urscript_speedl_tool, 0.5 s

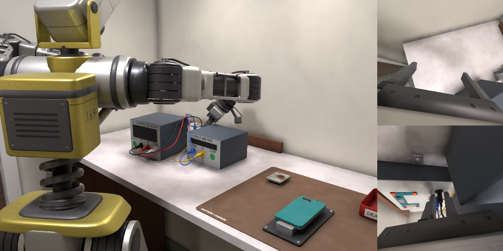R 63 361 1273, -58 78 23, -36 1 -93, 20. L -349 266 1239, -13 87 48, 96 0 26, 110. Base. Camera 435, 0 26 96, 100 0 0

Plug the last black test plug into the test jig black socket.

speedl(in_tool([0.004, 0.005, -0.097, 0.00, -0.02, 0.00]), a=5) # right
rq_move(208) # right
speedl(in_tool([0.000, 0.000, 0.000, 0.00, 0.00, 0.00]), a=5) # left
rq_move(0) # left
set_base([0.000, 0.000, 0.000])
